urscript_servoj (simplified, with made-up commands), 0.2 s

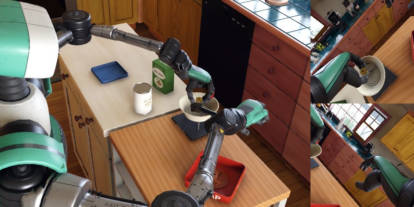R joints 88 34 -87 89 35 -35 51, 666 -7 172, 45 19 -87, 75 45 49, 43, tips 15 18 125, 24 75 125, 7 75 125, -10 40 66, -22 40 59. L joints 94 55 -92 99 62 -60 47, 592 219 116, 1 1 -100, -100 7 0, 28, tips 15 -25 124, 24 -68 125, 7 -68 125, -10 -40 62, -21 -39 56. Torso joints 266. Base. Camera 136 -771 922, 23 76 -61, 96 -29 0
right: servoj([1.5424, 0.5866, -1.5231, 1.5575, 0.6141, -0.6111, 0.8915])
right: rq_move(142)
right: set_thumb([0.015, 0.018, 0.125])
right: set_index([0.024, 0.075, 0.125])
right: set_middle([0.007, 0.075, 0.125])
right: set_ring([-0.010, 0.040, 0.066])
right: set_little([-0.022, 0.040, 0.059])
left: servoj([1.6464, 0.9628, -1.6053, 1.7233, 1.0783, -1.0415, 0.8248])
left: rq_move(181)
left: set_thumb([0.015, -0.025, 0.124])
left: set_index([0.024, -0.068, 0.125])
left: set_middle([0.007, -0.068, 0.125])
left: set_ring([-0.010, -0.040, 0.062])
left: set_little([-0.021, -0.039, 0.056])
set_torso([0.266])
set_base([0.000, 0.000, 0.0000])

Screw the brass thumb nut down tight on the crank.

right: servoj([1.5420, 0.5856, -1.5237, 1.5546, 0.6152, -0.6093, 0.8904])
right: set_ring([-0.010, 0.041, 0.066])
right: set_little([-0.021, 0.039, 0.059])
left: servoj([1.6410, 0.8343, -1.5969, 1.6998, 0.9054, -1.3722, 1.3671])
left: set_index([0.024, -0.068, 0.126])
left: set_middle([0.007, -0.069, 0.126])
left: set_ring([-0.009, -0.039, 0.064])
left: set_little([-0.021, -0.038, 0.058])
set_base([0.000, 0.000, 0.0002])
